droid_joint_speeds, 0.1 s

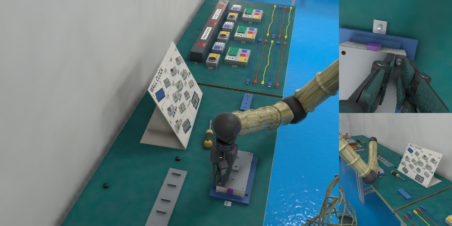R joints 29 13 127 109 -147 -115 162, 563 78 63, 0 -2 -100, 98 -18 0, 16. Torso joints 823. Base. Camera 480 1161 1105, 20 -79 -58, -97 -25 0

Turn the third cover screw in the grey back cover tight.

[0.00, 0.01, 0.00, -0.01, 0.00, 0.01, -0.01, 0.80, 0.000, 0.000, 0.000, 0.00]
